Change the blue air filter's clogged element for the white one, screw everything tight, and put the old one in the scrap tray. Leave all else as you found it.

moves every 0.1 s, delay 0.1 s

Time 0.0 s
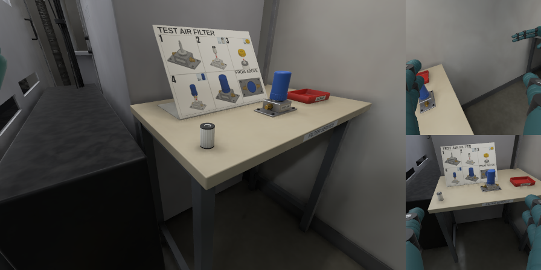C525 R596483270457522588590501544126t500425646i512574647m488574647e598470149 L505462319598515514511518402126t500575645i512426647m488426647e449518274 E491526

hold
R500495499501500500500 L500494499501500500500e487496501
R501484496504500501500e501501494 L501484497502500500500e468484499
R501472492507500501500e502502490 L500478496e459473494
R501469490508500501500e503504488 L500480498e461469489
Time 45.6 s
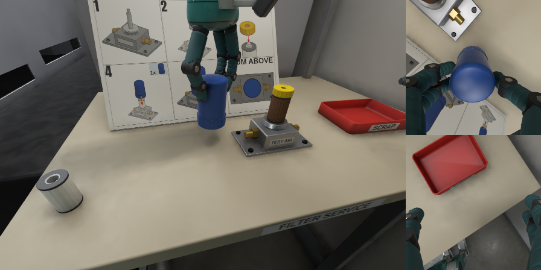C536 R598522309512593535595500468126t500425646i512574647m488574647e631496233 L503530323500600500436500423044t500531645i512470646m488470646e437479290 E500535

L494509500500518500500
L497504500500509500500
hold
hold
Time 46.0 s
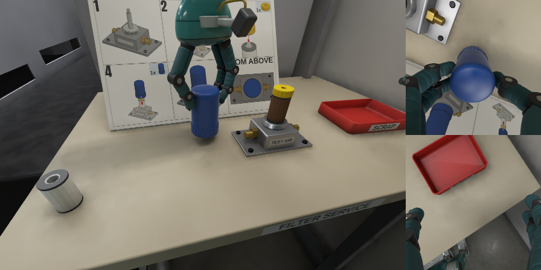C536 R598522309512593535595500468126t500425646i512574647m488574647e631496233 L500534324500600500419500441044t500531645i512470646m488470646e434481289 E500535

L500502500
L500505500
L500508500
L500509500
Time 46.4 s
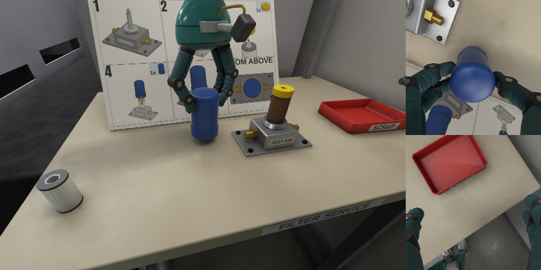C536 R598522309512593535595500468126t500425646i512574647m488574647e631496233 L500536324500600500420500440044t500531645i512470646m488470646e434482289 E500535

L500508500
L500506500
hold
hold
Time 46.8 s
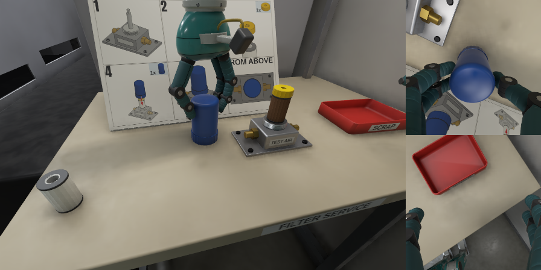C536 R598522309512593535595500468126t500425646i512574647m488574647e631496233 L500539324500600500420500440044t500530645i512470646m488469646e435483289 E500535

hold
Lt500487497i500509499m500509499
Lt500501500i500501500m500501500
Lt500502500i500499500m500499500
Lt500503500i500498500m500498500
Lt500503500i500497500m500497500
Lt500508500i500492500m500493500
L500500500t500511500i500489500m500488500
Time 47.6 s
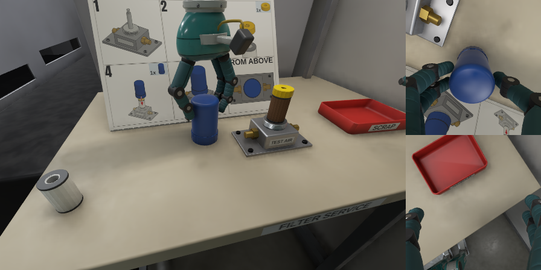C536 R598522309512593535595500468126t500425646i512574647m488574647e631496233 L500539324500600500420500440050t500534645i512467647m488466647e435484289 E500535

Lm500491500
hold
hold
hold
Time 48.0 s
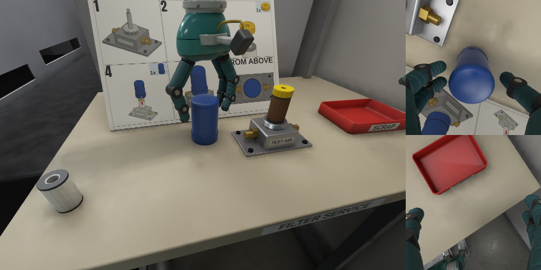C536 R598522309512593535595500468126t500425646i512574647m488574647e631496233 L500539324500600500420500440071t500544645i512456647m488456647e435484289 E500535

hold
L500498500500504500500
L500496500500509500500
L500492500500518500500
L500488500500529500500e498488502
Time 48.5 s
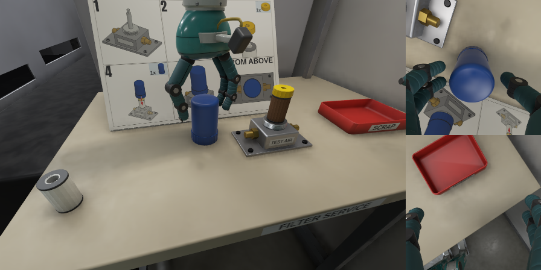C536 R598522309512593535595500468126t500425646i512574647m488574647e631496233 L500538324500600500416500446071t500544645i512456647m488456647e435483289 E500535

L500484500500538500500e498484503
L500480500500545500500
L501479500500549500500
L504480500500551500500
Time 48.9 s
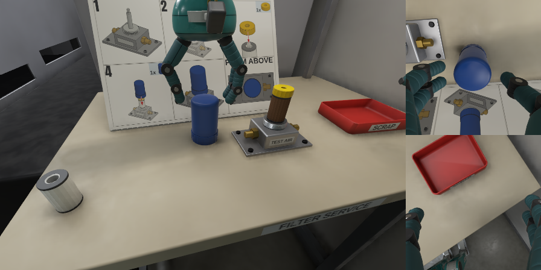C536 R598522309512593535595500468126t500425646i512574647m488574647e631496233 L500531324500600500400500499071t500544645i512456647m488456647e434477290 E500535

L509482500500551500500
L515485499500551500500
L522488499500551500500
L527491499500551501500
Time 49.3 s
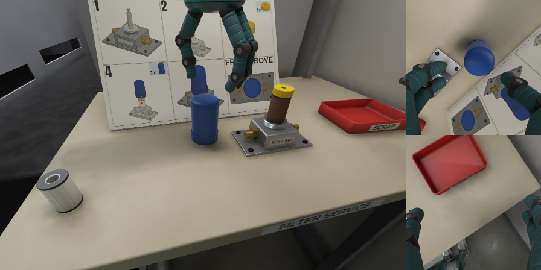C536 R598522309512593535595500468126t500425646i512574647m488574647e631496233 L504523324500600500428500569071t500544645i512456647m488456647e438472291 E500535

L530493499501551500500t500494500i500508500m500508500e530488499
L531496499501550500500i500511500m500511500e530490498
L531498499501551500500i500505500m500505500e532493497
L532501499500551500500t500495500i500505500m500505500
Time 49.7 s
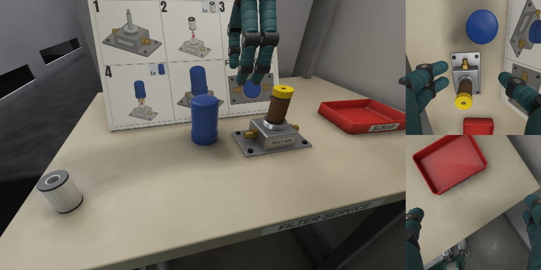C536 R598522309512593535595500468126t500425646i512574647m488574647e631496233 L517520323500600500497500600061t500540645i512462647m488462647e450467290 E500535

L530499500500548500500t500495500
L526501499500542500500t500498500
L520501499501533499500t500490499i500509499m500509499
L514501500501523499500t500496500i500503500m500503500
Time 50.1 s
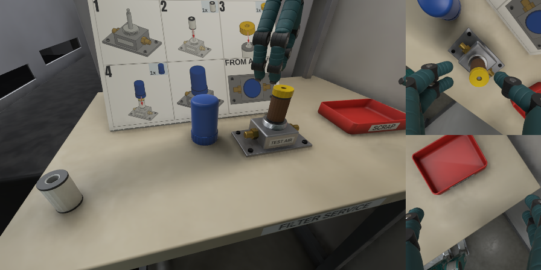C536 R598522309512593535595500468126t500425646i512574647m488574647e631496233 L530520323499600499564501577052t500536645i512466647m488466647e465466287 E500535

L507501500500513500500t500500501i500499500m500499500
L503500500t500504501
hold
Lt500501500
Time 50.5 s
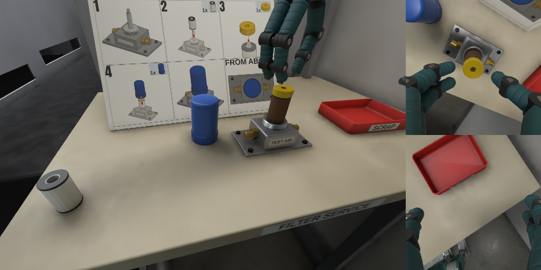C536 R598522309512593535595500468126t500425646i512574647m488574647e631496233 L534521323500600500580501561048t500533646i512468647m488468647e470466286 E500535

hold
L500501500t500496500i500502500m500502500
L500503500t500488497i500509498m500509498
L500507500t500496499i500503500m500503500
L500511500t500502500
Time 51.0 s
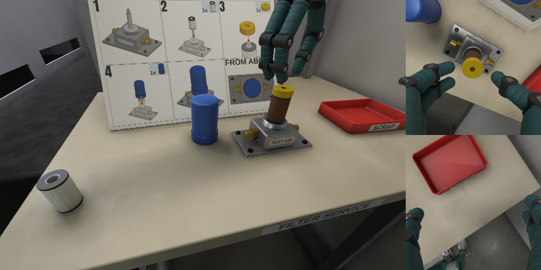C536 R598522309512593535595500468126t500425646i512574647m488574647e631496233 L534521323500600500579500561043t500530645i512470646m488470646e470466286 E500535

L499512500i500497501
L499512500t500503501
L500511501t500498500i500502500m500502500
L500508500t500487497i500510498m500509498
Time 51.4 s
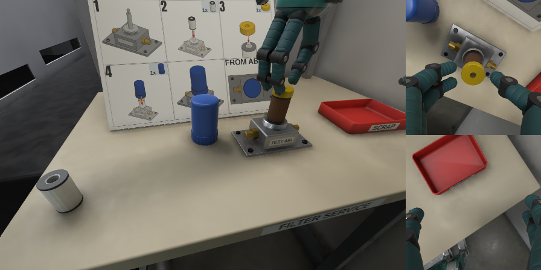C536 R598522309512593535595500468126t500425646i512574647m488574647e631496233 L534526323500600500579500561043t500531645i512470647m488471646e469469286 E500535

L500504500t500497500i500503500m500502500
Lt500488497i500510498m500510498
Lt500504502i500497501m500498501
Lt500503501i500502501m500502501
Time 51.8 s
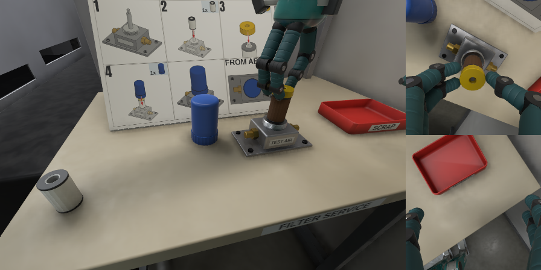C536 R598522309512593535595500468126t500425646i512574647m488574647e631496233 L534528323500600500579500561030t500524644i512477646m488476646e469470285 E500535

Li500502501m500498501
hold
Lt500494499i500503499m500504499
Lt500483494i500510496m500513496
